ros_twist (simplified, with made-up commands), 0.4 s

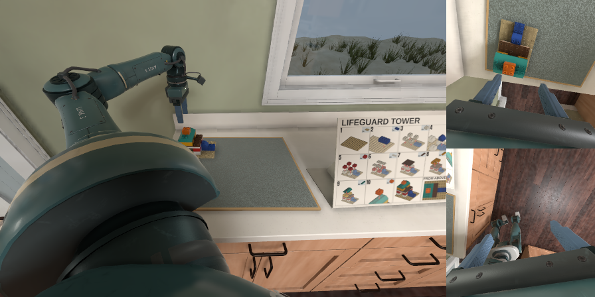R 384 -272 465, 0 0 -100, 0 -100 0, 110. L 268 671 207, 0 1 -100, -57 -82 -1, 72. Base. Head 57 37. Camera 76 73 498, 43 67 -60, 84 -54 0

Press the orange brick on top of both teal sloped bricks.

right_twist: {linear: {x: 0.000, y: 0.000, z: 0.000}, angular: {x: 0.00, y: 0.00, z: 0.00}}
right_gripper: {position: 0.110}
left_twist: {linear: {x: -0.052, y: -0.105, z: 0.010}, angular: {x: 0.00, y: 0.00, z: 0.00}}
left_gripper: {position: 0.110}
cmd_vel: {linear: {x: 0.000, y: 0.000}, angular: {z: 0.000}}
head: {pan: 0.00, tilt: 0.00}
